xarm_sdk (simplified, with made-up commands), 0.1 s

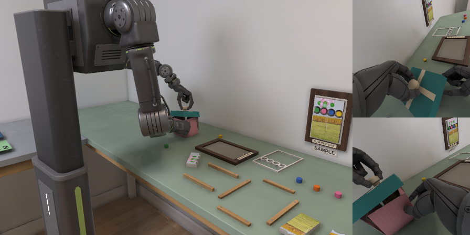R 485 -19 55, 69 55 -47, 62 -78 0, 3, tips 13 26 104, 14 47 104, 5 37 57, -9 34 50, -18 34 46. L 541 25 132, -23 -16 -96, -77 63 8, 19, tips 13 -24 104, 20 -55 105, 5 -55 105, -9 -36 47, -18 -35 43. Base. Camera -453 -875 480, 69 67 -28, 69 -72 -2
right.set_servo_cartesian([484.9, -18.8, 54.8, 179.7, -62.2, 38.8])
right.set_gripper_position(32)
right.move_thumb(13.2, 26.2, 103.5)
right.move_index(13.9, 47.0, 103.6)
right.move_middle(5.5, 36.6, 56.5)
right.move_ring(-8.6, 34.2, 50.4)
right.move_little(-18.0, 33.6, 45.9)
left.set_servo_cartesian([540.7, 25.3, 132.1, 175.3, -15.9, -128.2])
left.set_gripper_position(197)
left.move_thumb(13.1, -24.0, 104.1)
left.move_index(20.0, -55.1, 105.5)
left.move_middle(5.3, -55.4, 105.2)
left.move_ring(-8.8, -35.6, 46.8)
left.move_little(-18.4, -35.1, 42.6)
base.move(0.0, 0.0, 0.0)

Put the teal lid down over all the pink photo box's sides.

right.set_servo_cartesian([487.8, -18.9, 53.1, 179.7, -62.2, 38.8])
right.set_gripper_position(58)
right.move_thumb(13.3, 26.4, 103.5)
right.move_index(12.9, 53.0, 104.6)
right.move_middle(5.5, 36.6, 57.5)
right.move_ring(-8.8, 34.6, 50.0)
right.move_little(-17.7, 33.9, 45.9)
left.set_servo_cartesian([540.5, 25.2, 132.1, 175.3, -16.0, -128.2])
left.set_gripper_position(40)
left.move_thumb(14.6, -42.8, 97.5)
left.move_index(19.0, -45.2, 102.6)
left.move_middle(5.0, -46.5, 102.3)
left.move_ring(-9.0, -35.8, 46.6)
left.move_little(-18.1, -35.1, 42.5)
base.move(-0.3, -0.2, 0.0)
